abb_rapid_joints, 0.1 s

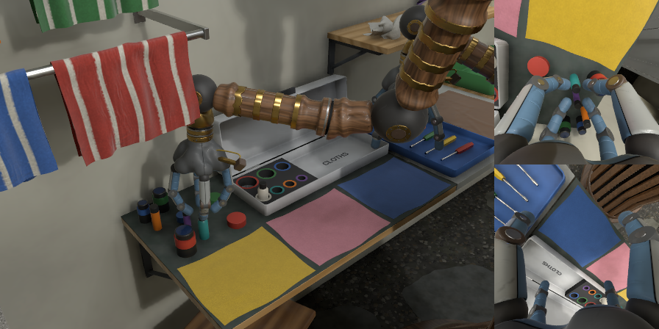R joints -20 -9 -8 124 -1 -115 -63, 401 -64 950, 0 0 -100, 0 100 0, 195, tips 0 -110 179, 109 0 179, 0 109 179, -109 0 179. L joints -31 20 71 93 -25 -96 -68, 553 486 873, -4 11 -99, -90 42 8, 39, tips 0 30 179, 30 0 179, 0 -29 179, -30 0 179. Torso joints 566. Base. Camera -261 929 1541, 70 -50 -52, -60 -80 -5
T_ROB_R: MoveAbsJ [-20.1,-8.8,-7.9,123.9,-1.4,-115.1,-62.7], vmax, fine, tool0;
T_ROB_R: g_MoveTo 195.4;
T_ROB_R: Set_thumb [0.0,-109.6,178.9];
T_ROB_R: Set_index [109.4,0.0,179.0];
T_ROB_R: Set_middle [0.0,109.4,179.0];
T_ROB_R: Set_ring [-109.4,0.0,179.0];
T_ROB_L: MoveAbsJ [-31.0,19.9,70.6,92.8,-25.1,-96.3,-67.5], vmax, fine, tool0;
T_ROB_L: g_MoveTo 39.4;
T_ROB_L: Set_thumb [0.0,29.6,178.7];
T_ROB_L: Set_index [29.6,0.0,178.8];
T_ROB_L: Set_middle [-0.4,-29.4,179.0];
T_ROB_L: Set_ring [-29.9,0.3,179.0];
Set_torso [566.4];
Set_base [0.0,0.0,0.0];

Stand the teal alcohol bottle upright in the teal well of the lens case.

T_ROB_L: MoveAbsJ [-30.7,19.4,70.5,90.4,-24.6,-93.9,-66.7], vmax, fine, tool0;
T_ROB_L: g_MoveTo 39.6;
T_ROB_L: Set_thumb [0.0,29.7,178.7];
T_ROB_L: Set_index [30.1,0.0,178.9];
T_ROB_L: Set_middle [-0.4,-29.0,179.0];
T_ROB_L: Set_ring [-30.0,0.3,178.9];
Set_base [0.1,0.2,0.0];
